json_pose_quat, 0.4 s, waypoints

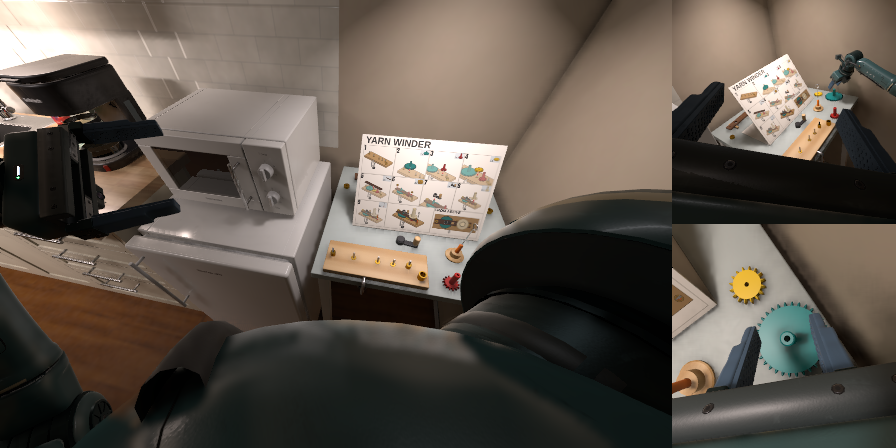R 164 -649 899, 27 -49 -83, -88 -48 0, 49. L 413 51 1260, -2 -100 -7, -92 4 -38, 110. Base. Head -28 49. Camera 99 -36 1422, 59 -31 -75, -46 -89 0
{"right": {"position": [0.164, -0.649, 0.899], "rotation": [0.151, 0.823, -0.487, 0.251], "gripper": 0.049}, "left": {"position": [0.413, 0.051, 1.260], "rotation": [0.386, 0.402, -0.611, 0.563], "gripper": 0.110}, "base": [0.000, 0.000, 0.000], "head": [-0.480, 0.849]}

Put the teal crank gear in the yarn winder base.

{"right": {"position": [0.165, -0.648, 0.853], "rotation": [0.150, 0.825, -0.484, 0.249]}}
